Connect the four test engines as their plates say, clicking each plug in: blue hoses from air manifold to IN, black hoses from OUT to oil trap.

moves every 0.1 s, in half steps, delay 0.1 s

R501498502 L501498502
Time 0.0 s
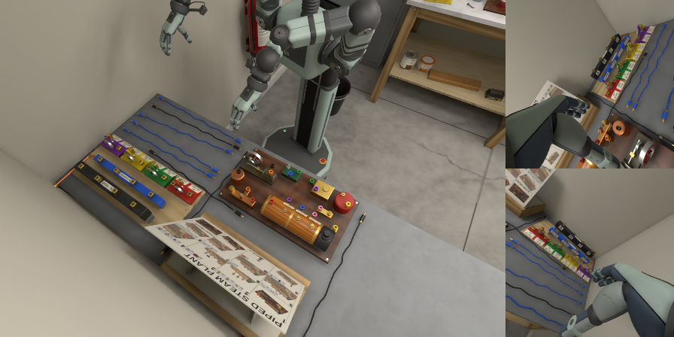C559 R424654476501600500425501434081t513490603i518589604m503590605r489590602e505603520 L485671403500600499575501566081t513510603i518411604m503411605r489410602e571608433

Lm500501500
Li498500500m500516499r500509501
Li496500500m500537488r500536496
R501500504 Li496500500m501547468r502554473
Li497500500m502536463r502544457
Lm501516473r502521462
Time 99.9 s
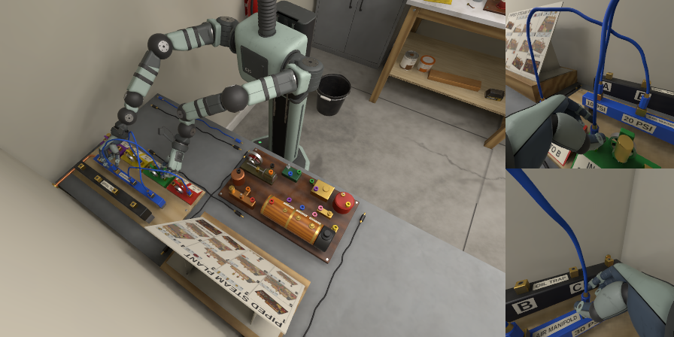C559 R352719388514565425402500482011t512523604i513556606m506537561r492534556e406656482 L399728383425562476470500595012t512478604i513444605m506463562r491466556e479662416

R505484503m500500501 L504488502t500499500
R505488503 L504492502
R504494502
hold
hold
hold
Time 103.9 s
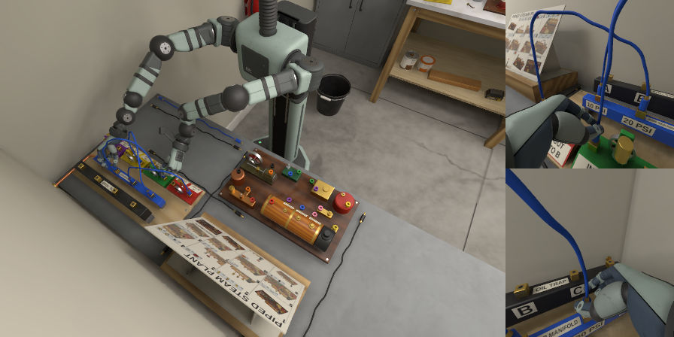C559 R351718387514565425402500482010t512523604i513555606m506537562r492534556e406658480 L399727383424560475469501595000t516467605i513453606m506462553r491464547e478663416

L500524506
R501498502 L501520504
R503496503 L503514503
R504494505 L504508502
R507494505 L504504502
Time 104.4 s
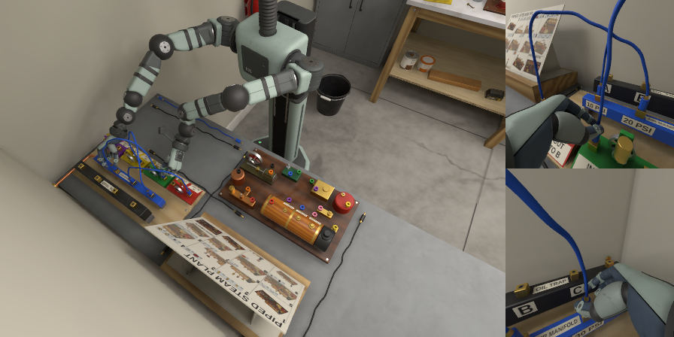C559 R351718388514565425402500483010t512523604i513555606m506537562r492534556e406657481 L399727383424561475469501595000t516467605i513453606m506462553r491464547e479663416

L504504502
R504496502
hold
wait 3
Lt498484493i503517492m500501500r500500501
Lt497494497i501507497m500502503r500501504
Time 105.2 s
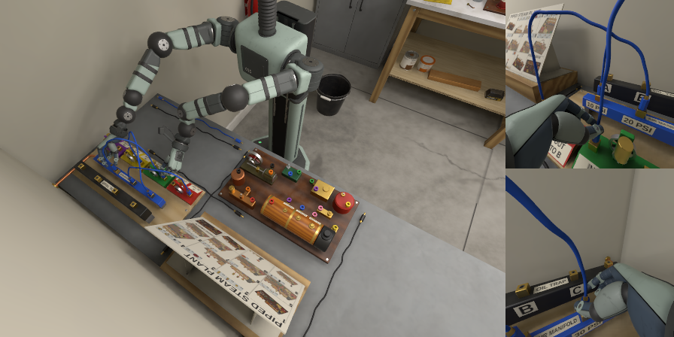C559 R352717388514565425402500483010t512523604i513555606m506537562r492534556e406655482 L399727383425561476470500595000t516467605i513453606m506462553r491464547e479662416

L503504500t496506499i499496499m500501507
Lt496510500i498492500m499499506r500502506
Lt496510500i498491500m499500506r500501506
Lt497509500i498491500
Lt499503500i499496500
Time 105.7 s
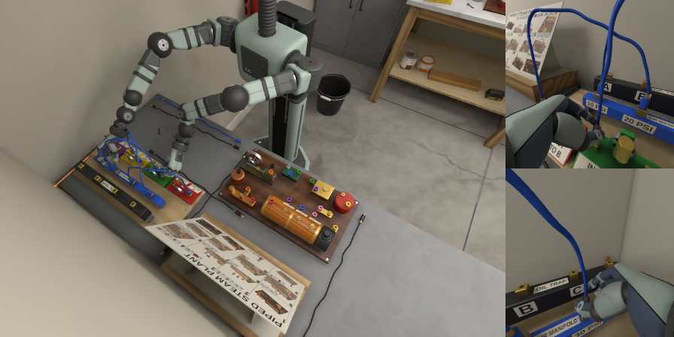C559 R352717388514565425402500482010t512523604i513555606m506537562r492534556e406655482 L399728383425562476470500595008t513475604i513447605m505463560r491466553e479662416

Li500499500m500500501
L504496502t501498500i501501500
L504494502i500502500
L504492502
L504488502
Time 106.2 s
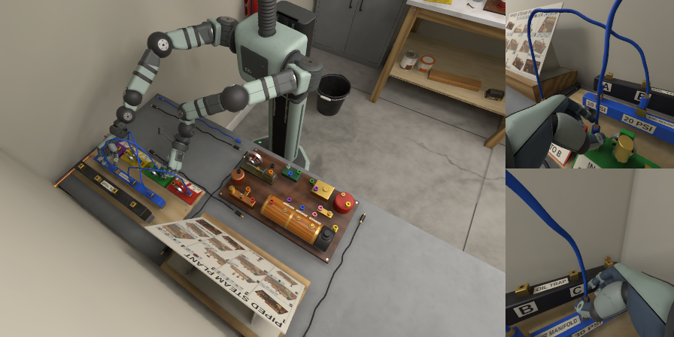C559 R352717388514565425402500482010t512523604i513555606m506537562r492534556e406654482 L399727383425562476470500595011t512477604i513444605m505463562r491466556e479662416

L504490502
hold
hold
hold
L503498497t500498500i500504500
L505496496t500496500i501505500
